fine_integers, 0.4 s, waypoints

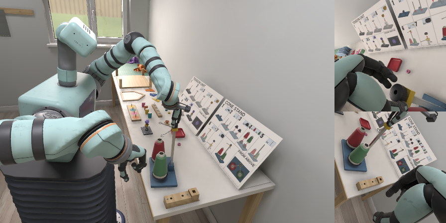R 330 -335 312, 0 0 -100, 69 72 0, 18, tips 13 18 104, 13 61 105, 5 37 62. L 468 -8 281, 0 -1 -100, -36 -93 0, 33, tips 12 -17 104, 20 -62 106, 5 -62 105. Base. Camera 377 -724 701, 7 89 -46, 100 -3 8
33025,-33544,31184,-11756,-29106,-48,1798,1257,1801,10389,1298,6061,10498,539,3656,6183,46816,-836,28107,30848,-5725,88,3281,1229,-1657,10429,1997,-6234,10551,493,-6164,10503,0,0,0

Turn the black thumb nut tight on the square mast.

33046,-33633,31156,-11758,-29099,-60,1819,1271,1864,10390,1295,6051,10495,538,3690,6199,46821,-927,28083,30855,-5757,69,2557,1229,-2157,10429,1997,-5634,10551,493,-5664,10503,1,-1,3
